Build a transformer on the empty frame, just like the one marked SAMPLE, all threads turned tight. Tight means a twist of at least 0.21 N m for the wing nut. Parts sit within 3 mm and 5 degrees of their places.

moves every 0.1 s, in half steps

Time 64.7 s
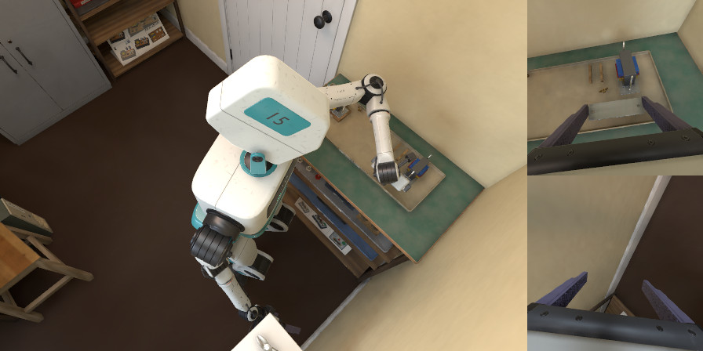C566 R529905250562577485435561544128e459796300 L627791381542584534564500423124e593730432

L514446503500540500500
L523458508502550499500
L530466509502552499500
L533470512500554500500
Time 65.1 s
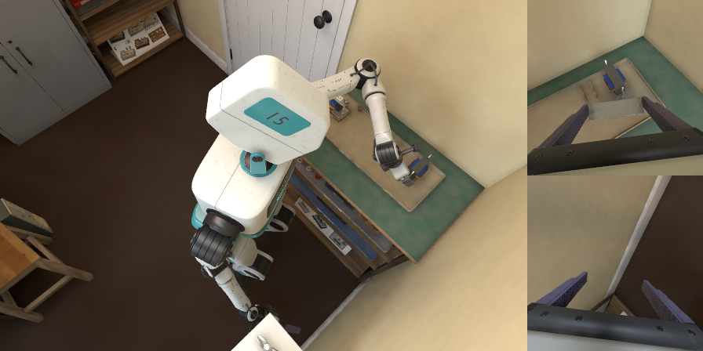C566 R529905250562577485435562544128e459795300 L632783383552584517530501405123e588724444

L536472513500554500500
L534474514499554498500
L534476514500554500500
L532476515500554500500
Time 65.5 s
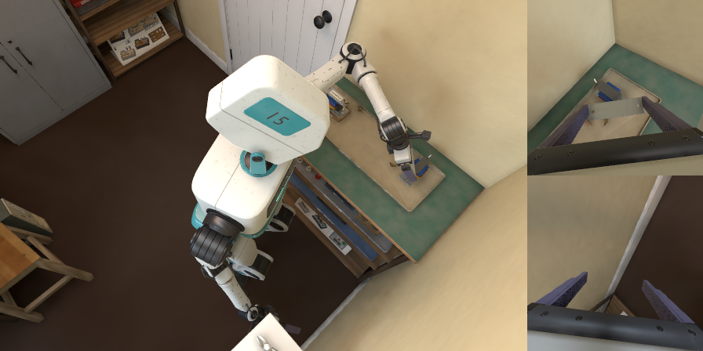C566 R529905250562577485435562544128e459795300 L640777386554584494489500401123e577721459

L532476515500554500500
L532476515500554500500
L530476516500554500500
L531482517500554500500
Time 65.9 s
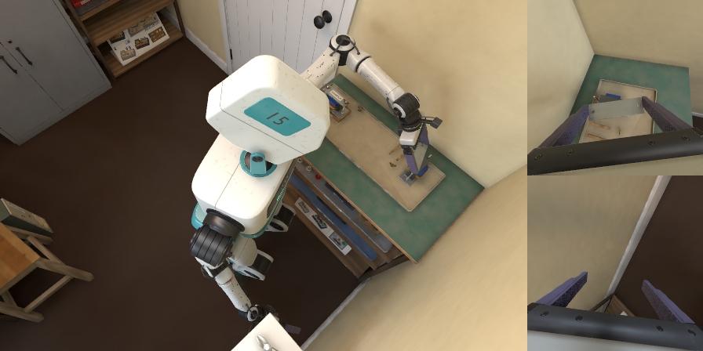C566 R529905250562577485435562544128e459795300 L647772389546584472450499414123e569719466

L531492517501554497500
L521518513501544497500
L511544506501532497500
L503552501502518499500
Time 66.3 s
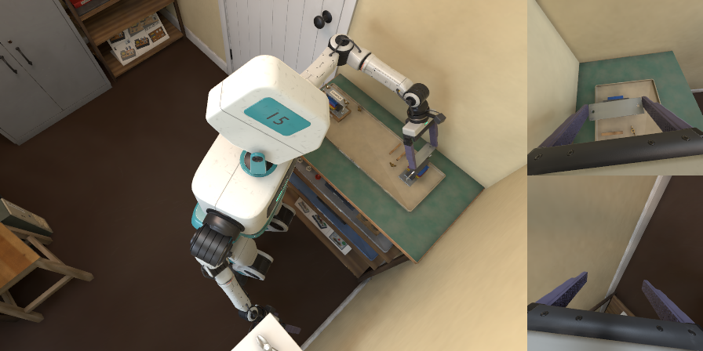C566 R529905250562577485435562544128e459795300 L651778392537584460426500432123e568720467

L500542500
L498522501
L498508501
hold
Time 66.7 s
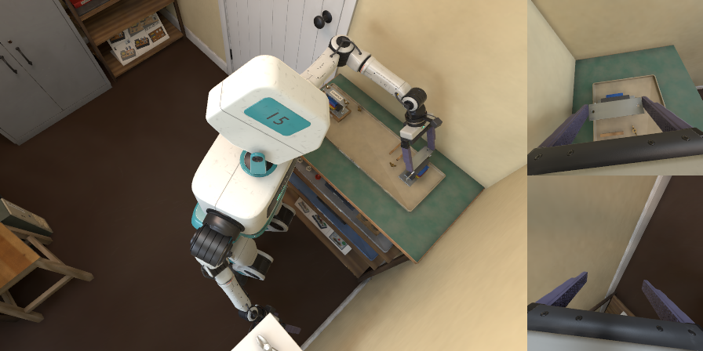C566 R529905250562577485435562544128e459795300 L651782392537584460426500433123e569721467

hold
L505500491498502501500
L513502484
L516504482499502498500e517498489
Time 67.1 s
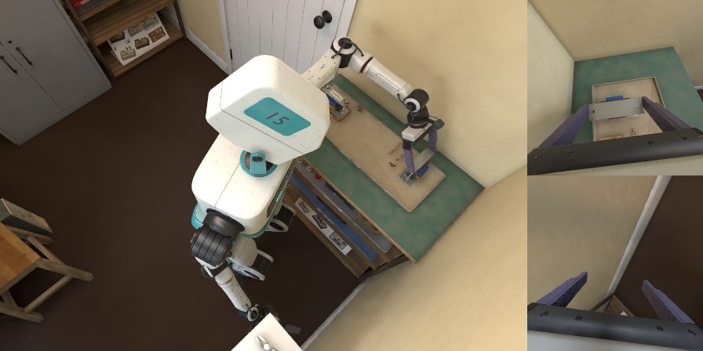C566 R529905250562577485435561544128e459795300 L653783389536584459425499434123e570721465

L515504483e514498488
L509502490e508498494
L501506497
L500506500
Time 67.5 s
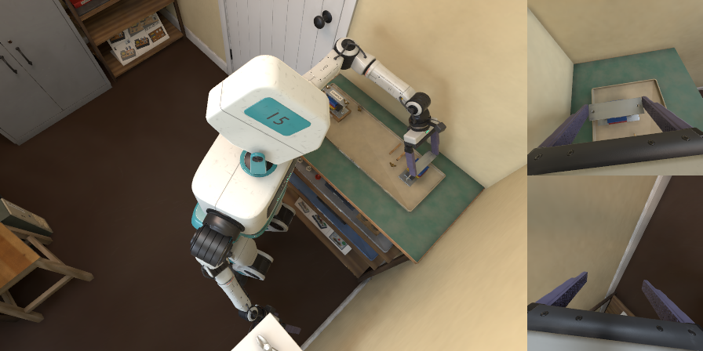C566 R529905250562577485435562544128e459795300 L654784388536583459425500434123e572721464

L500506500
L500504500
L498500501498500501500
hold
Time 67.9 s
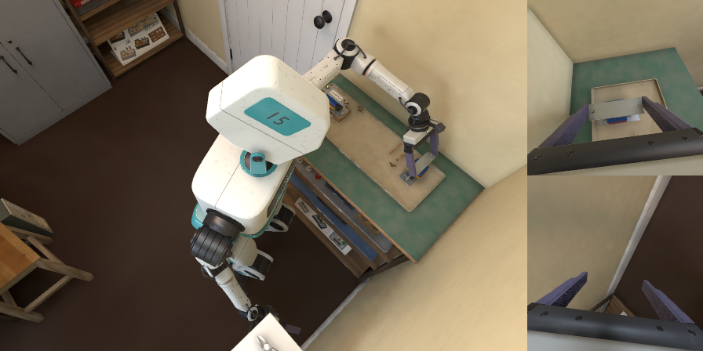C566 R529905250562577485435561544128e459795300 L654785388537583458425500434123e572721464

hold
L500500500
hold
L500504500
L498510501
L498512501
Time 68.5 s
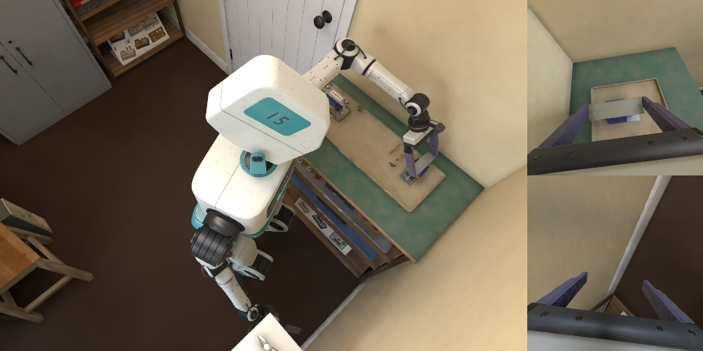C566 R529905250562577485435561544128e459795300 L654786388536583458425499434123e572721464

L500510500
L500506500
L500502500
hold
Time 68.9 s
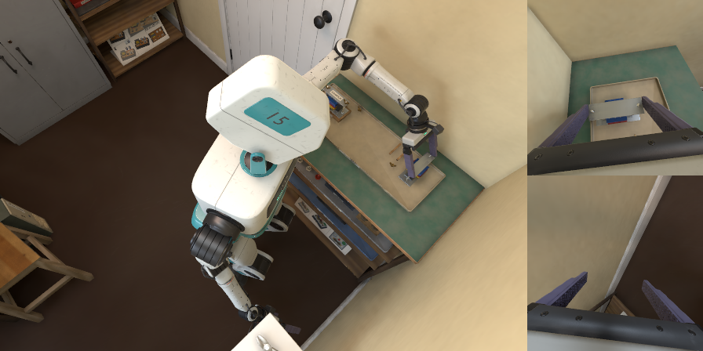C566 R529905250562577485435561544128e459795300 L654787388536583458425499434123e572721463

hold
L500500500500500500510
hold
hold
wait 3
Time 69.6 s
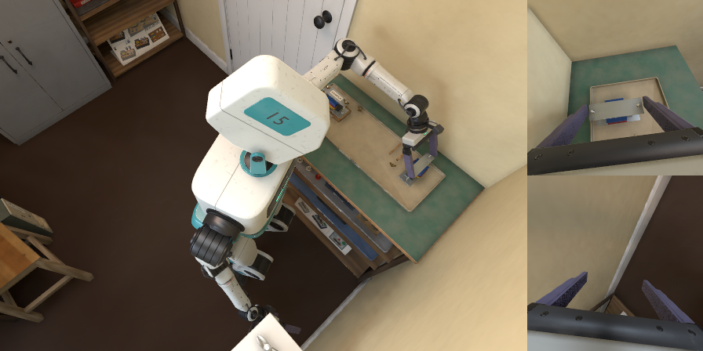C566 R529905250562577485435562544128e459795300 L654787388536583458425499434128e572721463

L500494500
L500484500
L489480505505498507500
L472482512514492518500
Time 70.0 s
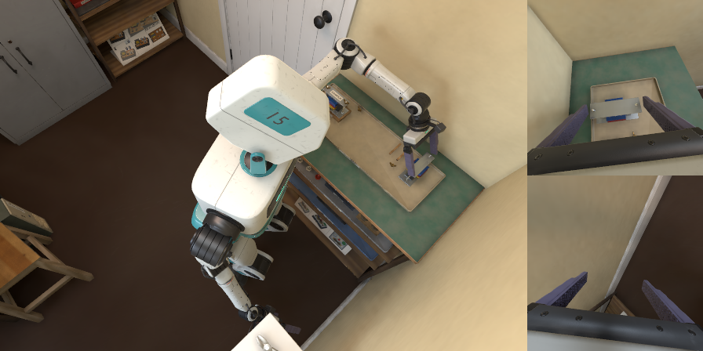C566 R529905250562577485435562544128e459795300 L653784389534586461426498433128e572721463

L457490516520486528500
L443506519526484532500
L436518522529482533500
L435522527532482534500
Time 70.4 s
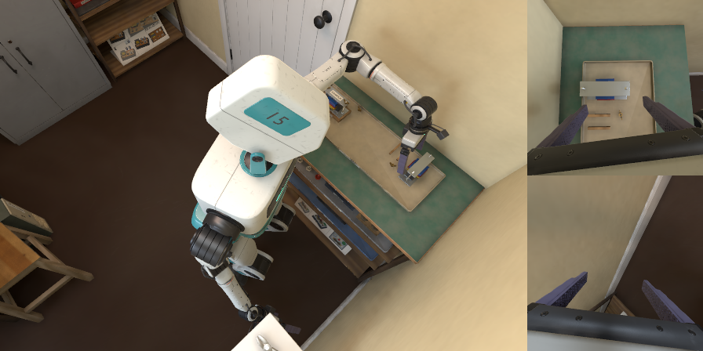C566 R529905250562577485435562544128e459795300 L640786393515597483436497423128e577720460

L445528523528482532500
L459540517525484524500
L474546511518490516500
L489542505508496508500
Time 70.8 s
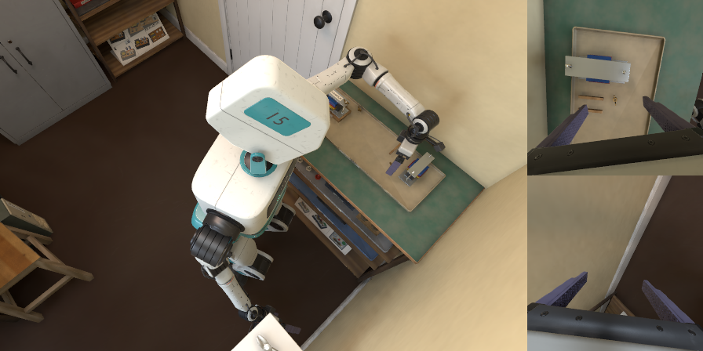C566 R529905250562577485435561544128e459795300 L632794397500600500445500417128e582721453

L498528501
L500512500
hold
hold
L501500502500500500460
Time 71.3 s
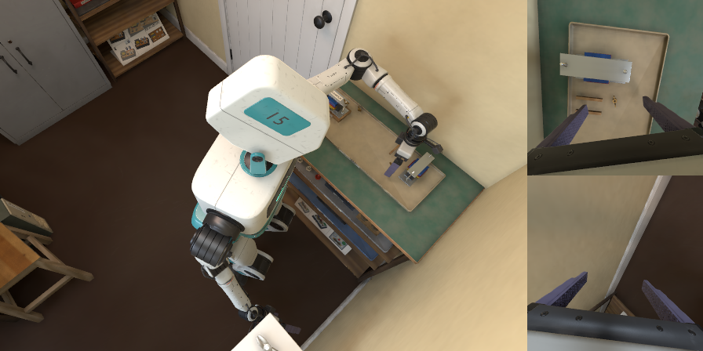C566 R529905250562577485435562544128e459795300 L632797397500600500445500417128e582722453

L500500500500500500460
L500500500500500500460
L500500500500500500460
L500500500500500500460
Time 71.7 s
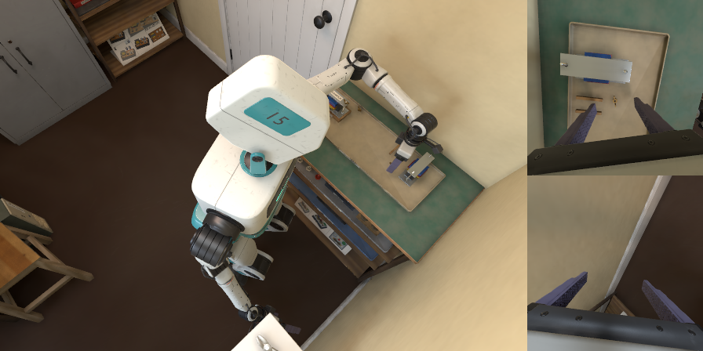C566 R529905250562577485435562544128e459795300 L632797397500600500445500417088e582722453

L500500500500500500460
L500500500500500500460
L500500500500500500460
L500500500500500500475
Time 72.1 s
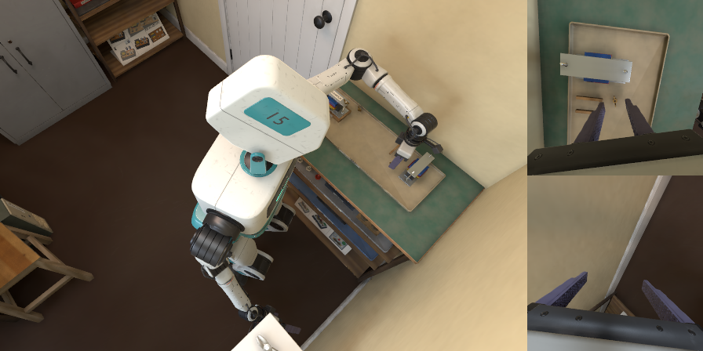C566 R529905250562577485435562544128e459795300 L632797397500600500445500417048e582722453

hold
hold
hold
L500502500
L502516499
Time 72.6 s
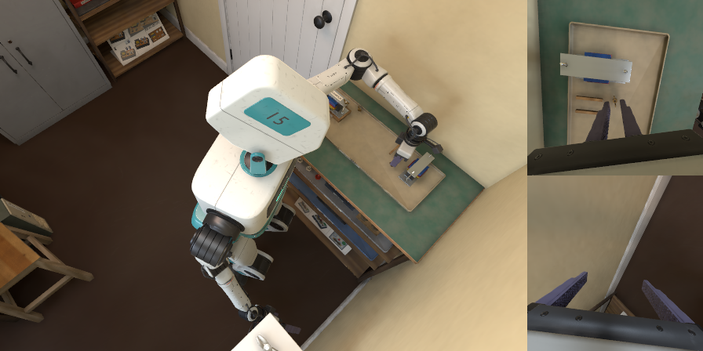C566 R529905250562577485435562544128e459795300 L632797397500600500445500417024e582722453

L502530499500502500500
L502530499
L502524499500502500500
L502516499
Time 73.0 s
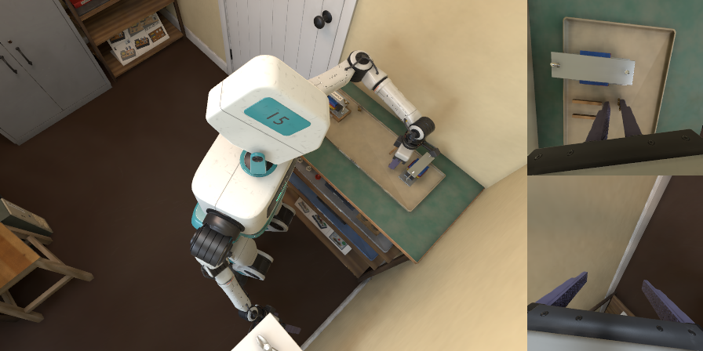C566 R529905250562577485435562544128e459795300 L632803396500600500443500418024e583724452

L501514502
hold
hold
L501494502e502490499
